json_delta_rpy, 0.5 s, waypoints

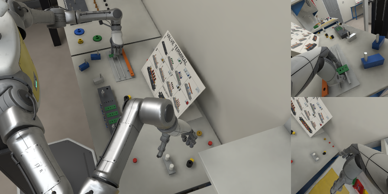R 538 -433 370, -17 -26 -95, 95 20 -23, 104, tips 9 -10 133, 25 112 135, 6 113 135, -11 113 131. L 526 409 22, -21 -3 -98, -1 100 -3, 17, tips 15 -27 134, 17 -74 136, 7 -47 80, -11 -43 71. Base. Camera 295 -797 1221, 21 56 -80, 95 -32 2

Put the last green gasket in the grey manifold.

{"right": {"position": {"x": 0.4, "y": 0.2, "z": -0.2}, "thumb": {"thumb_x": 0.0, "thumb_y": 0.2, "thumb_z": 0.1}, "index": {"index_x": 0.0, "index_y": -0.2, "index_z": 0.1}, "middle": {"middle_x": 0.1, "middle_y": -0.1, "middle_z": 0.1}, "ring": {"ring_x": 0.0, "ring_y": -0.2, "ring_z": 0.1}}, "left": {"position": {"x": 0.0, "y": -0.6, "z": 0.0}, "rotation": {"roll": -0.1, "pitch": 0.0, "yaw": -0.1}, "grip": 0.09, "thumb": {"thumb_x": 0.7, "thumb_y": -6.5, "thumb_z": -1.0}, "index": {"index_x": 0.1, "index_y": 7.5, "index_z": -1.4}, "middle": {"middle_x": -0.1, "middle_y": -0.3, "middle_z": -0.7}, "ring": {"ring_x": 0.0, "ring_y": -0.5, "ring_z": -0.4}}, "base": {"forward": -0.2, "left": 0.0, "turn_left": 0.0}}
